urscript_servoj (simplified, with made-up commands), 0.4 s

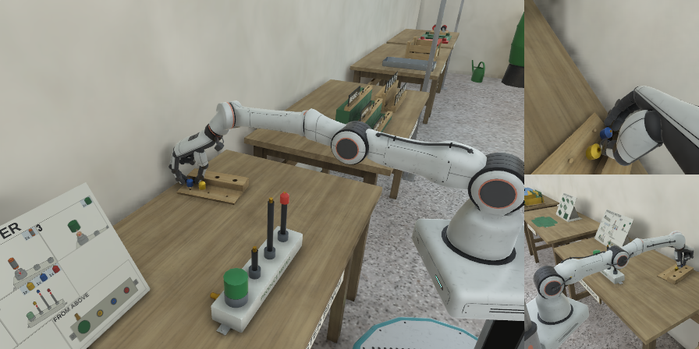R joints 28 80 15 4 54 -51, 890 -376 35, 7 -11 -99, 100 -2 7, 30, tips 21 41 176, 33 92 178, 9 92 178, -14 57 94, -30 55 85. Torso joints 477. Base. Camera 585 794 697, 3 -88 -48, -100 -4 1
servoj([0.4940, 1.4035, 0.2597, 0.0644, 0.9349, -0.8906])
rq_move(199)
set_thumb([0.021, 0.041, 0.176])
set_index([0.033, 0.092, 0.178])
set_middle([0.009, 0.092, 0.178])
set_ring([-0.014, 0.057, 0.094])
set_little([-0.030, 0.055, 0.085])
set_torso([0.477])
set_base([0.000, 0.000, 0.0000])

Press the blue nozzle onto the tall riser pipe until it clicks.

servoj([0.4945, 1.4100, 0.2553, 0.0685, 0.9295, -0.8919])
rq_move(224)
set_thumb([0.021, 0.048, 0.176])
set_index([0.033, 0.083, 0.178])
set_middle([0.009, 0.085, 0.178])
set_base([0.000, 0.000, 0.0001])
